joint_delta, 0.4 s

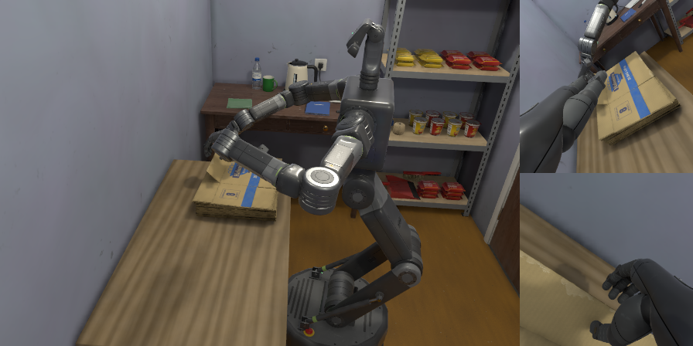R joints 69 33 -89 81 33 -49 63, 611 -140 126, 13 1 -99, 99 11 13, 44, tips 15 19 124, 21 82 125, 4 74 125, -12 74 121, -27 77 109. L joints 63 81 -57 108 127 -68 -58, 374 295 321, 4 -18 -98, -20 96 -19, 30, tips 56 -104 74, 27 -144 97, 4 -154 102, -18 -145 97, -39 -120 88. Torso joints 342. Base. Camera 10 1470 1042, 20 -84 -51, -97 -25 3

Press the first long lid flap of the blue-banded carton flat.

R481442499375508565464497t500500500i500493500m500500500r500500500l500500500 L500501500501500500501501t500500500i500500500m500500499r500501500l500497496 B500500500
